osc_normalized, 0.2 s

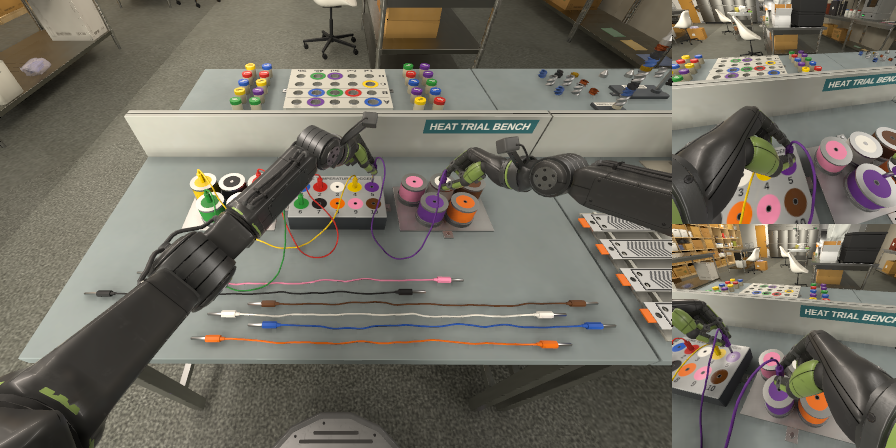R 611 -250 129, 14 60 -79, 99 -10 11, 2, tips 14 35 125, 16 59 126, 7 45 62, -10 43 56, -22 42 51. L 680 -91 119, 9 -61 -79, -100 -9 -4, 4, tips 15 -32 125, 17 -55 126, 7 -45 63, -10 -43 56, -22 -42 51. Base. Head 0 50. Camera 101 -3 591, 64 0 -77, 0 -100 0

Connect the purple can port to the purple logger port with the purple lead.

[-0.001, 0.013, 0.006, 0.000, 0.000, 0.000, 1.00, 0.000, 0.000, 0.000, 0.000, 0.000, 0.000, 0.000, 0.000, 0.000, 0.000, 0.000, 0.000, 0.000, 0.000, 0.000, 0.005, 0.010, -0.005, 0.000, 0.000, 0.000, 1.00, 0.000, 0.000, 0.000, 0.000, 0.000, 0.000, 0.000, 0.000, 0.000, 0.000, 0.000, 0.000, 0.000, 0.000, 0.000, 0.000, 0.000, 0.000, 0.000, 0.000]
